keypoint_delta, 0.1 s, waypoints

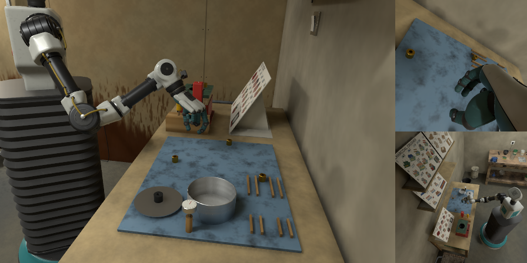R 0 386 916, 1 100 0, 91 -1 -41, 30, tips 15 24 125, 24 69 125, 6 69 125, -10 40 66, -21 39 60. Base. Camera 505, 1 40 92, 100 -3 0

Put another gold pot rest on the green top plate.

R478511485495501505499501494t500500500i500500500m500500500r500500500l499500499 B500500500
